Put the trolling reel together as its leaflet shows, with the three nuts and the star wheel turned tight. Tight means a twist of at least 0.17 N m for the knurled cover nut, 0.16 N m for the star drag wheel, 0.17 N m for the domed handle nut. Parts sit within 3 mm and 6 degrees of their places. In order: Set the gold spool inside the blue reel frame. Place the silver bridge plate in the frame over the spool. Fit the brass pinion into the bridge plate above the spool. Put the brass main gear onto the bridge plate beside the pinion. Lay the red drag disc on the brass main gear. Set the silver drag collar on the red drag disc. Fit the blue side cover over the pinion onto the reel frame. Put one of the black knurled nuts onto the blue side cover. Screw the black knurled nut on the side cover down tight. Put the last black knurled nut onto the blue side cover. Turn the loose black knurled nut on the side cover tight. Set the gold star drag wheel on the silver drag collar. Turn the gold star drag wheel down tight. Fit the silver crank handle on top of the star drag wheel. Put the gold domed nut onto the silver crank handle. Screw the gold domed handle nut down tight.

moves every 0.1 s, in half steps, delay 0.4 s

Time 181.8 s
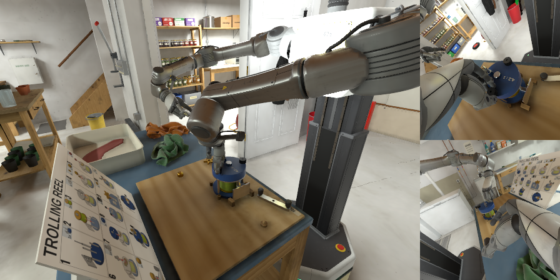C525 R479570475582557495494500400021t515524622i517577624m507547580r489543571e500513554 L506590390500600501469500405017t516466634i526432636m507432635r489457566e570507340

L503498499497602501500t500490497r500499498
L503498499496604500500t500490497m500505498r500499498e460498563
L503498499496604500500t500490497r500498499
L503498499497600501500t500492498i499504499m500503499r500499499e480490532
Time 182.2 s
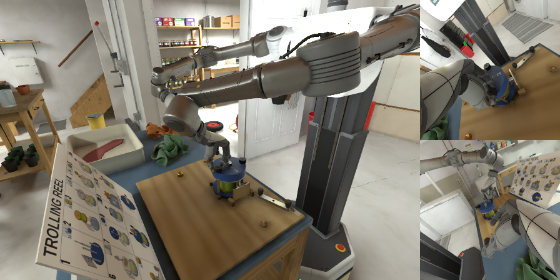C525 R479570475582557495494500400021t515524622i517577624m507547580r489543571e500513554 L506590390500600502416501446017t516466634i526433635m506433635r489456563e560509352

L503498499497584501500t500497500i500501500m500501500r500500501
L503498499498560499500t500501500i500499500m500499500r500501501
L503498499500518500500
L503498499499476502500i500499500m500499500
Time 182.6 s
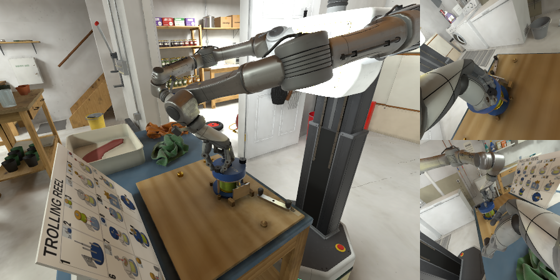C525 R479570475582557495494500400021t515524622i517577624m507547580r489543571e500513555 L506590390500600501402500520017t516467634i526433635m506433635r489454561e553508362

L503500499499436502500t500501500i500499500m500499500e500512504
L503500499500406500500t500503500i500497500m500497500
L504498497500394500500i500497500m500496500e510516485
L505498498502394501500
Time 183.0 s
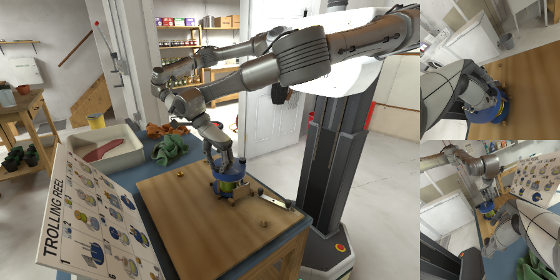C525 R479570475582557495494500400021t515524622i517577624m507547580r489543571e500513554 L506590390500600500413500549021t515468634i526432635m506431635r489455561e552506364

L505498498502394501500i500497500r500501504e530506452
L505498498502392501500i500498500r500501506
L505496498502392501500r500501506e549498431
L504496500502392501500t500501500r500501505
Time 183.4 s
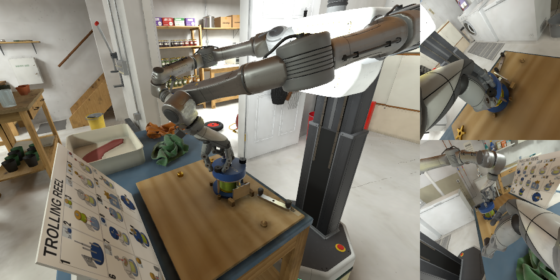C525 R479570475582557495494500400021t515524622i517577624m507547580r489543571e500513554 L505590390500600499402500482026t515471634i526429636m506428635r489455561e554509362

L503498499502394501500e566488428
L505498498504396502500t500499500i500502500m500502500r500500503
L504496500504406502500t501496500i500505500m500505500e558470446
L504496500504422502500i500506500
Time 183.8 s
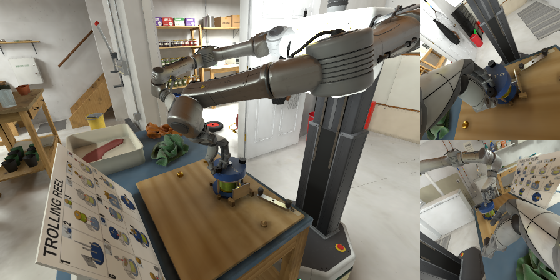C525 R479570475582557495494500400021t515524622i517577624m507547580r489543571e500513555 L506590390500600498445499417028t515471634i526427636m506427635r489456568e563508348

L504496502503454504500t501496501i500506500m500505500
L504498502i500501500m501500500
Lt500501500i499502500m500501500
Lt500496498i499503499m500502499
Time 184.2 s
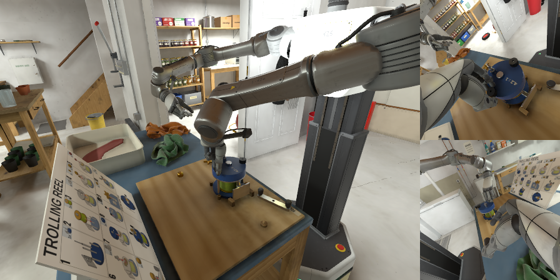C525 R479570475582557495494500400021t515524622i517577624m507547580r489543571e500513554 L506590390501600499514499401023t515469634i526430636m506430635r489456571e577503333

L504498497500504500500t501492497i499506498m500505498r500500497
L504500497500530500500t501492498i499505498
L503500499500560500500t500494498r500500497e462538533
L503498499500582500500t500493498i499506498r500500497
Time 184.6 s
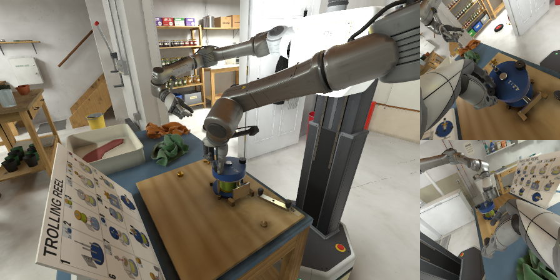C525 R479570475582557495494500400021t515524622i517577624m507547580r489543571e500513554 L506590390500600500527500404020t515468635i526432636m507431636r489456571e580499331

L501498498500594500500t500492498m500505498r500500497
L503498499498602499500t500491498i499507498r500500497e429526577
L503498499498604499500t500491498r500499497
L503498499498602499500t500491497r500499497e431508587
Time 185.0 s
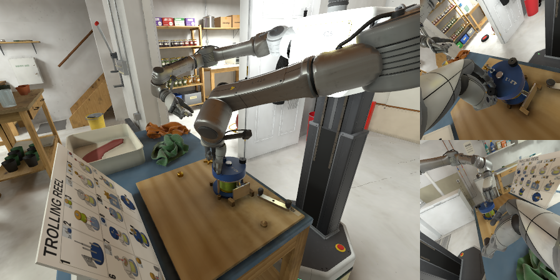C525 R479570475582557495494500400021t515524622i517577624m507547580r489543571e500513554 L506590390500600500497500400018t516467633i526433635m507432635r489456568e577503333

L503498499498602499500t500491497r500499497
L503498499497604501500t500491498r500499497e451500574
L503498499497604501500t500491498i499506499
L503498499496602500500t500491498r500499499e472492549
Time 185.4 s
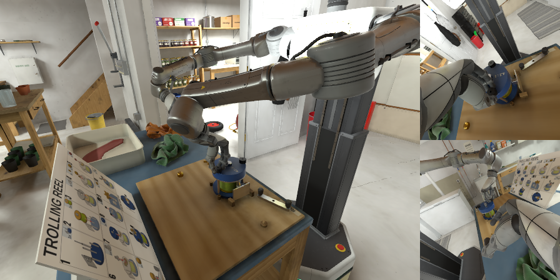C525 R479570475582557495494500400021t515524622i517577624m507547580r489543571e500513554 L506590390500600501422501437017t516466634i526433635m507433635r489455563e561509351

L503498499497598501500t500493498i499504499m500503499
L503498499497584501500t500497499i500501499m500501499
L503498499497560501500t500500499i500500499m500499500r500501500
L503498499500518500500t500501500i500499500e496494509
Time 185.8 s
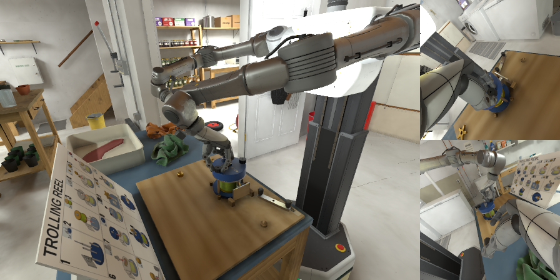C525 R479570475582557495494500400021t515524622i517577624m507547580r489543571e500513554 L506590390500600501400500501017t516467634i526434636m507433635r489455561e555509361

L503498499500476500500i500499500m500499500
L503500499499434502500t500501500i500498500m500499500
L503500499500406500500t500502500i500497500m500497500
L504498497502396501500i500497500m500497500e511514481
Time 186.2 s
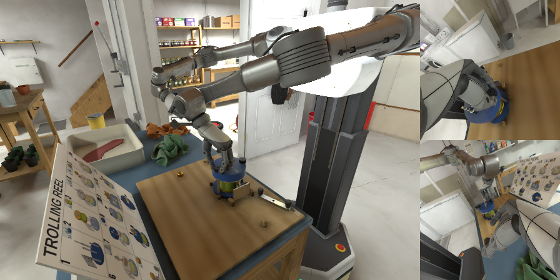C525 R479570475582557495494500400021t515524622i517577624m507547580r489543571e500513554 L506590390500600500415500552019t516468633i526433635m507432635r489455561e553507364

L505498498502394501500
L505498498500394500500i500497500m500498500r500501504e529508454
L505496498502392501500r500501506
L504498497502392501500t500501500r500501506e552500430
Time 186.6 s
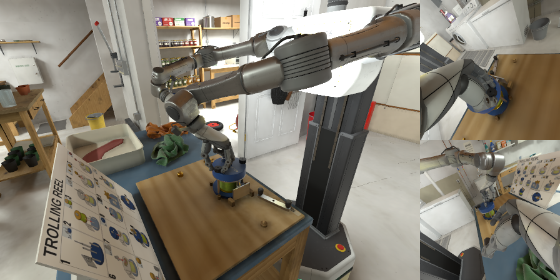C525 R479570475582557495494500400021t515524622i517577624m507547580r489543571e500513554 L506590390500600500400500501024t515470634i526430635m507429635r489455561e553509363

L504498497502394501500t500500501i500502500m500501500r500501507
L505498498502398501500t500497500i500505500m500504500e566488428
L505496498504408502500m500504500r500500504
L504496500504444502500t501495500i500505500m500504500
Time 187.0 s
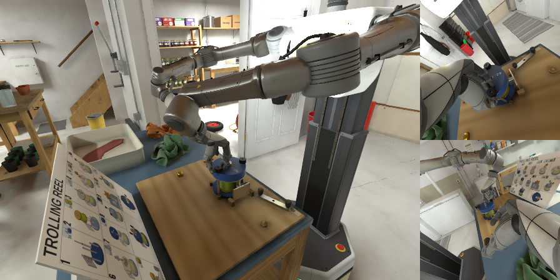C525 R479570475582557495494500400021t515524622i517577624m507547580r489543571e500513554 L506590390500600499430499429027t515471634i526427635m507427635r489456565e561509351

Li499500500m500499500
Li500499500
Li499502499m500502499
L503498499502506501500t500495498i500505499m499505499r500500498
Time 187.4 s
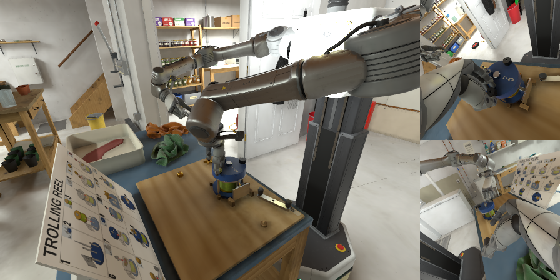C525 R479570475582557495494500400021t515524622i517577624m507547580r489543571e500513555 L506590390501600499493499400022t515468634i526431635m507429635r489457571e574506336

L503498499499538502500t500494498r500500497e471512528
L503500499499574502500t500495498m500503499r500500497
L502500501500592500500t500495499i499505499m500503499r500500497e431520573
L502498501498600499500t500493499m500504499r500500497
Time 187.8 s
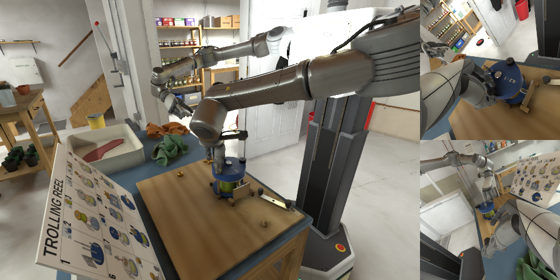C525 R479570475582557495494500400021t515524622i517577624m507547580r489543571e500513554 L506590390501600500495500400020t516467634i526431635m507430635r489457572e576506334

L502498501498604499500t500492498m500504499r500500497
L503498499498604499500t500491497i499506498r500500497e439504584
L503498499498602499500t500491497r500499497
L504498502497602501500t500491497r500499497
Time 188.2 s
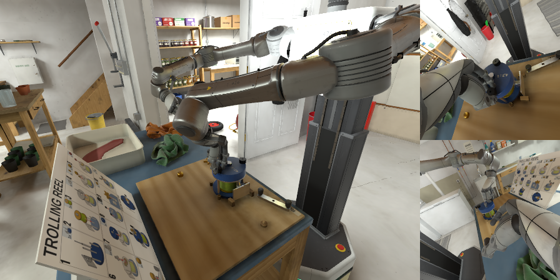C525 R479570475582557495494500400021t515524622i517577624m507547580r489543571e500513554 L506590390500600501443500418018t516466634i526433635m507431635r489457568e567509343

L504498500497604501500t500491497r500499497e474492543
L503498499497600501500t500493498i499503499m500503499
L504498500497584501500t500497500i500501500m500501500r500500501e485482522
L504498500497560501500t500499500i500499500m500499500e487466518
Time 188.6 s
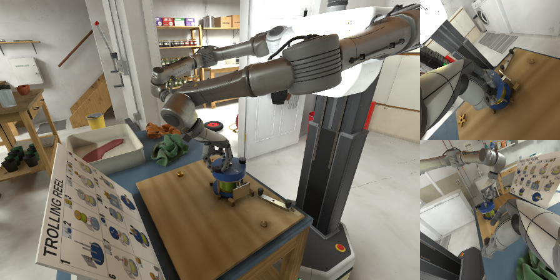C525 R479570475582557495494500400021t515524622i517577624m507547580r489543571e500513554 L506590390500600501402500482017t516466634i526433635m507432635r489456564e556509358

L504498500498520499500t500500499
L503498499500480500500t500500499i500499500m500498500
L503498499500442500500i500498500m500498500e499512506
L504498497500416500500t500502500i500496500m500496500
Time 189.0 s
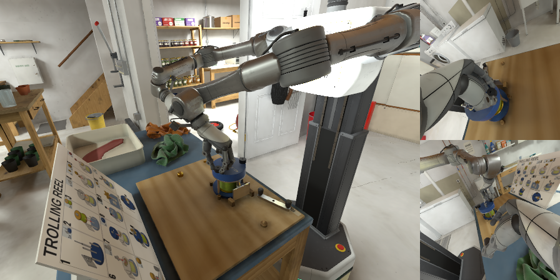C525 R479570475582557495494500400021t515524622i517577624m507547580r489543571e500513554 L506590390500600500414500551019t516468634i526433635m507432635r489456563e552504364

L504498497500406500500t499503500i500497500m500497500
L504498497502404501500e515512474
L504498497502404501500i500498500r500501503
L505498498500404500500t500501501r500501505
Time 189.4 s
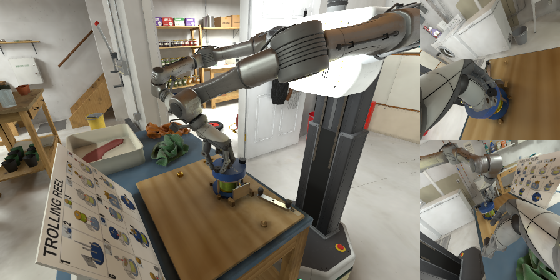C525 R479570475582557495494500400021t515524622i517577624m507547580r489543571e500513554 L506590390500600500403500525022t516468633i526431635m507430635r489455563e552504365

L505498498500404500500r500501506
L504498500502404501500r500500505
L504498497502404501500e555496433
L505498498501404503500m500499500
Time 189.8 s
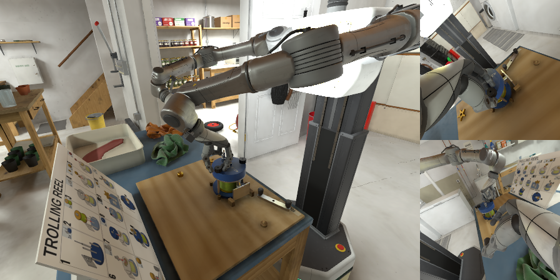C525 R479570475582557495494500400021t515524622i517577624m507547580r489543571e500513555 L506590390500600499411500455027t515471633i526428635m507427635r489456565e556506358

L504496500501408503500e558476440
L504496500503412504500t500498500i500501500m500501500
L503498499503424504500t501494500i500504500m500504500
L504498500504438502500e524462478
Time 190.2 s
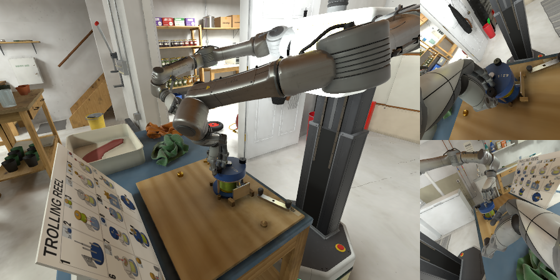C525 R479570475582557495494500400021t515524622i517577624m507547580r489543571e500513555 L506590390501600499463499407028t515472634i526427635m507427635r489457571e566506344

L504496500502464501500t501495500i500504500m500504500
Lt500500499i500504500m500504500
Lt500497499i499501500m500501500
Lt501492498i499502499m500502499r500500498
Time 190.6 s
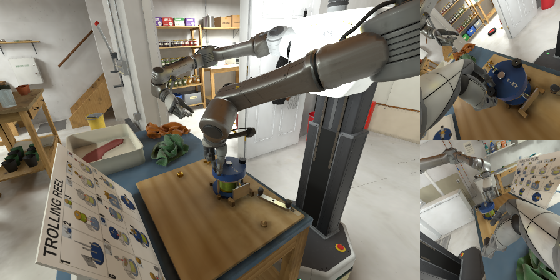C525 R479570475582557495494500400021t515524622i517577624m507547580r489543571e500513554 L506590390501600500523499403023t515468634i526429635m507429635r489456571e577499332

L504498497501504503500t501487497i499504499m500503498r500500497
L503500499499530502500t501488497i499505498m500504498r500500497
L502500501500560500500t501489497i499506498m500505498r500500497
L502498501501582498500t500490497r500500497e452554543
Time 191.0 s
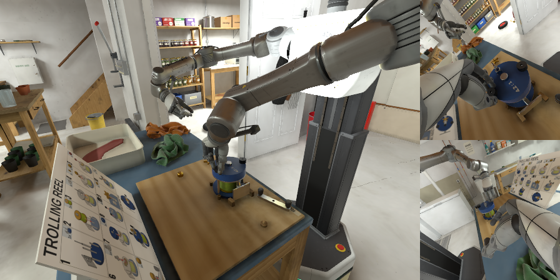C525 R479570475582557495494500400021t515524622i517577624m507547580r489543571e500513555 L506590390501600500533500406020t516468634i526431636m507431636r489456571e579494331

L502498501500598500500t500490497r500500497
L502498501500604500500t500490497r500500497e430532575
L504498502498606499500t500490497r500499497
L504498502498608499500t500491497r500499497e429514590
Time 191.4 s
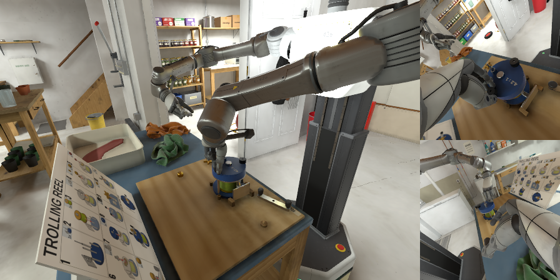C525 R479570475582557495494500400021t515524622i517577624m507547580r489543571e500513555 L506590390500600500503500400018t516465634i526431635m507431635r489456567e577501333

L504498502498608499500t500490497
L504498502496606498500t500490497r500499498e451504578
L504496500496606500500t500489497
L504496500497608501500t500489497r500499499e469494549
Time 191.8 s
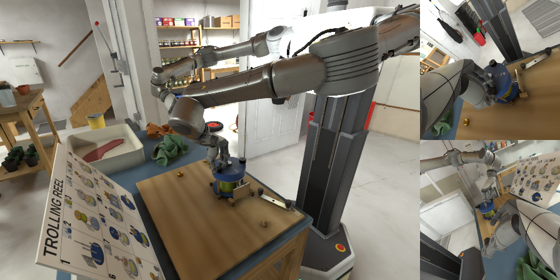C525 R479570475582557495494500400021t515524622i517577624m507547580r489543571e500513554 L506590390499600501432500427018t516465634i525432635m507431635r489456563e564507346

L504498500498604499500t500492498i500503499m500503499
L504496500498586499500t500497500i500501500m500501500e487488522
L504496500497562501500t500501500i500499500m500499500r500501500
L504498500497522501500
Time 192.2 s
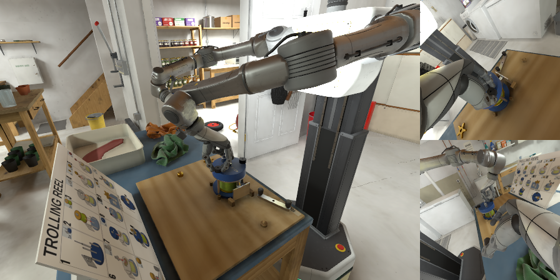C525 R479570475582557495494500400021t515524622i517577624m507547580r489543571e500513554 L506590390499600501400499499018t516466634i525432635m507432635r489455561e554508361

L503498499498480499500i500499500m500498500
L504498497500440500500t500500499i500498500
L504498497499412502500t500502500i500497500m500497500e505516494
L504500497500400500500m500498500
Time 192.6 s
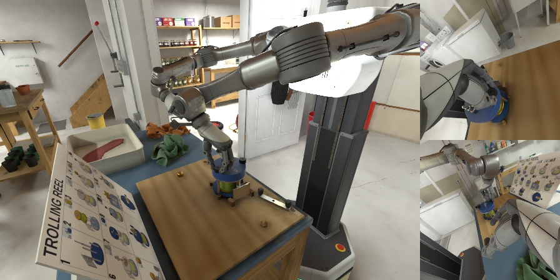C525 R479570475582557495494500400021t515524622i517577624m507547580r489543571e500513554 L506590390500600500414500552020t516467634i526431635m507431635r489455561e552505364

L504498497500396500500i500499500e515510474
L504498497502396501500t500502500m500499500r500501505
L504498497502396501500i500499500r500501506e536504444
L505498498502396501500r500501506
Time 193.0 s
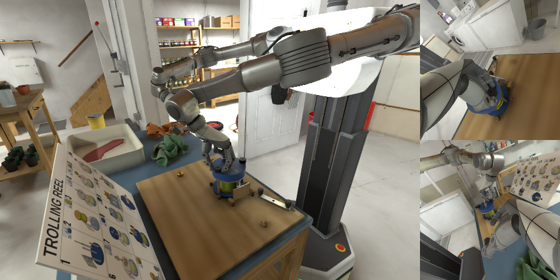C525 R479570475582557495494500400021t515524622i517577624m507547580r489543571e500513554 L506590390500600499400500504024t515469634i526429635m507429635r489455561e553507363

L505496498502398501500t500498500i500500501m500501500r500500507e557494428
L505498498502402501500t501495500i500503500m500504500
L504496497502412501500i500504500e558484440
L504498500502446501500t501496500i500505500m500504500r500500501
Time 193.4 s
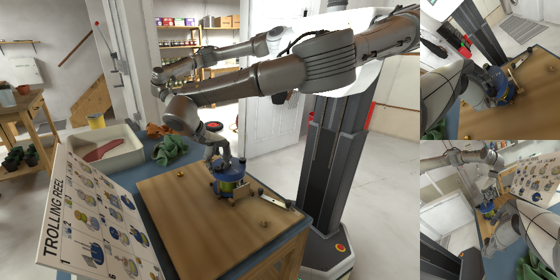C525 R479570475582557495494500400021t515524622i517577624m507547580r489543571e500513555 L506590390500600499426500433027t515471634i526428635m507427635r489456566e559508353

L504498502504480502500t500501500i500504500m500499500
L502498501t500500499i500499500m501500500
L503498499t500495498i500500499m500502499r500500499
L504498497499506502500t501491498i499502499m500504499r500500497
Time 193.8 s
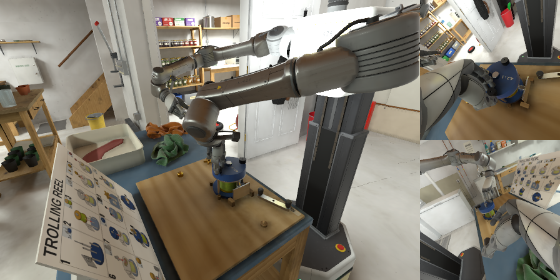C525 R479570475582557495494500400021t515524622i517577624m507547580r489543571e500513554 L506590390501600499484499401021t516467634i526430635m507430635r489456571e571505338

L503498499499536502500t500495499i500502499m500502499
L502498501500570500500r500500497e446520556
L502500501500590500500t500495499i500503499m500503499r500500497
L502498501498596499500t500493499r500500497e437514578
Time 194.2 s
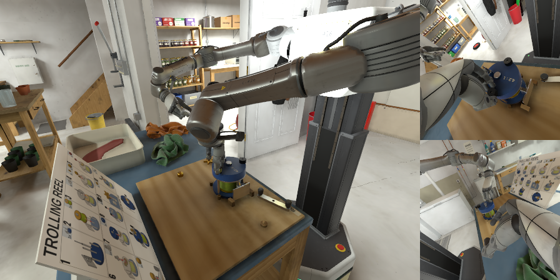C525 R479570475582557495494500400021t515524622i517577624m507547580r489543571e500513554 L506590390500600500488500401020t516467633i526431635m507431635r489456571e573504336

L504498502498598499500t500492498i499504499m500504499r500500497
L504498500498598499500t500491498r500500497e450504576
L504498500497598501500t500490497i499505499m500504498r500499497
L502498501497598501500t500490497i499504499r500499497e465498558
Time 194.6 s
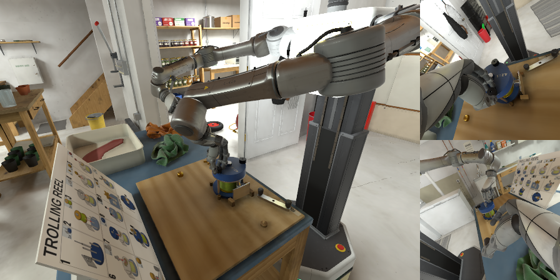C525 R479570475582557495494500400021t515524622i517577624m507547580r489543571e500513554 L506590390500600501439500421018t516466634i526432635m507431635r489456567e565507345

L504498500498598499500t500490497
L504498500498596499500t500493498i499503499m500503499e482490531
L504498500497580501500t500497500i500501500m500501500r500500501
L504498500497556501500t500501500i500499500m500499500
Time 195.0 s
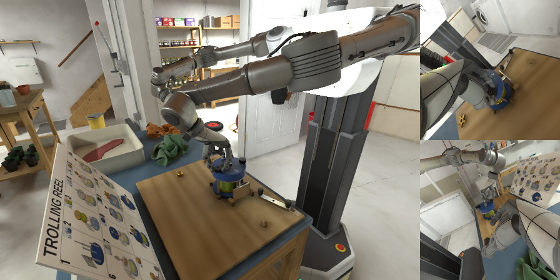C525 R479570475582557495494500400021t515524622i517577624m507547580r489543571e500513554 L506590390499600501402500482018t516466634i526432635m507432635r489456563e556508359

L504498500498518499500
L503498499500478500500i500499500m500499500
L501498498499440502500t500500499i500499500m500498500
L504498497499412502500t500502500i500497500m500497500e505512494
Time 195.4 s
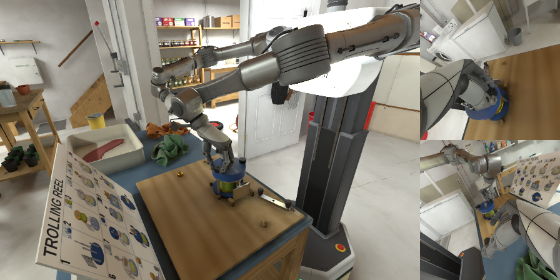C525 R479570475582557495494500400021t515524622i517577624m507547580r489543571e500513554 L506590390500600501410500544019t516467634i525432635m507432635r489455562e552506364

L504498497500400500500
L504498497502398501500m500499500
L505498498502398501500t500502500r500501503e526508455
L506498496502398501500m500499500r500501506
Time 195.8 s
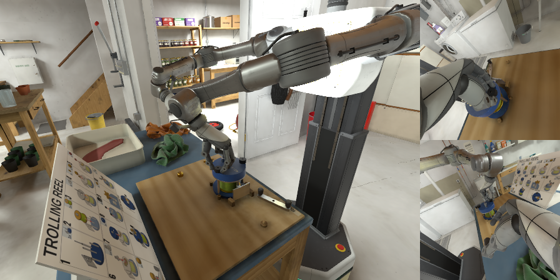C525 R479570475582557495494500400021t515524622i517577624m507547580r489543571e500513554 L506590390500600500402500520022t516468634i525430635m507430635r489455563e552507364

L504496497502398501500i500499501m500499501r500501506e548498434
L504498497502398501500t500499501i500500501m500500501r500500506
L504498497502400501500t501496501i500503501m500504501e560488431
L504498500502412501500i500506500m500505500
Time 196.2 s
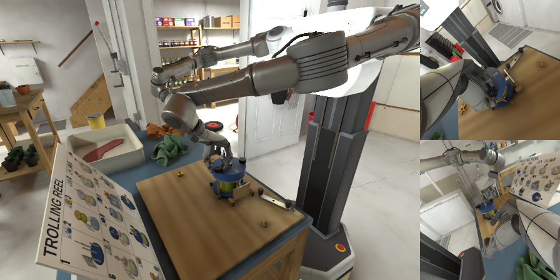C525 R479570475582557495494500400021t515524622i517577624m507547580r489543571e500513554 L506590390500600499416500446026t515470634i525428635m507428634r489456564e557508356

L504496500504446502500t501494500i500507500m500505500
Lt500497499i500502499m500501499
L503498499501498503500t501493498i500502499m500503499r500500498
Lt501489497i499504498m499505498r500500497
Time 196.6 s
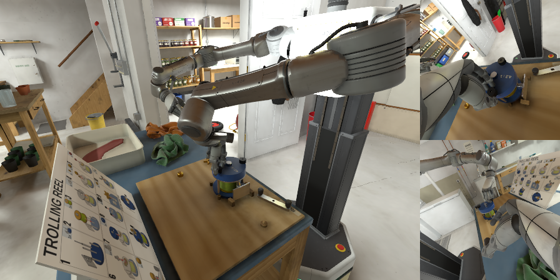C525 R479570475582557495494500400021t515524622i517577624m507547580r489543571e500513555 L506590390501600499476499403023t515469635i525429636m507429636r489456571e569506341

Lt501488496i499505498r500500497
L504498500500506500500t501488497i499507498m500506498r500500497
L504498500500538500500t501488497r500500497e470512530
L502498501500572500500t501489497r500500497
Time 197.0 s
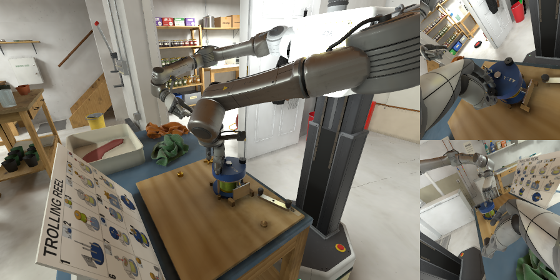C525 R479570475582557495494500400021t515524622i517577624m507547580r489543571e500513554 L506590390500600500491500400019t516467634i526432636m507431635r489456571e574505336

L502498501500590500500t501489497r500500497
L502498501498596499500t501489497r500500497e437514578
L504498502498598499500t501489497r500499497
L504498500497600501500t501489497r500499497e444500577
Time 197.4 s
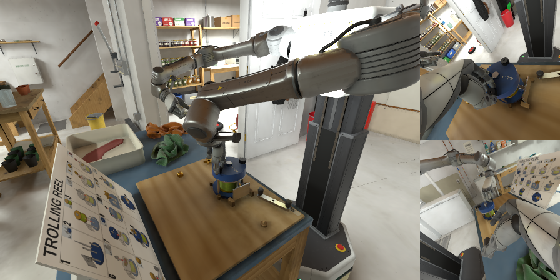C525 R479570475582557495494500400021t515524622i517577624m507547580r489543571e500513554 L506590390500600500472500404018t516466634i526432635m507432635r490456567e572505338

L504498500497600501500t501488497
L503498499498600499500t501488497r500499498
L503496499498600499500t501488497i499505499e473494547
L504496500497596501500t500491498i499504499m500504499
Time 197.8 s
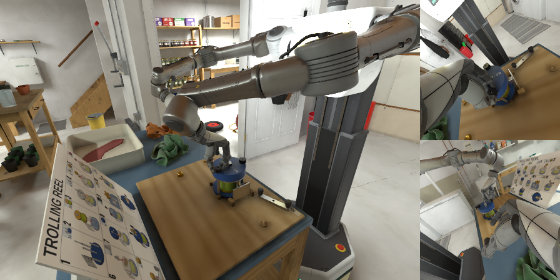C525 R479570475582557495494500400021t515524622i517577624m507547580r489543571e500513554 L506590390500600501415500447018t516466634i526433635m507432635r489456563e560509352

L504498500497580501500t500497499i500501499m500501499r500500501
L503498499497558501500t500501500i500500499m500500499r500501501
L503498499500518500500i500499500m500499500
L503498499500478500500t500501500m500499500
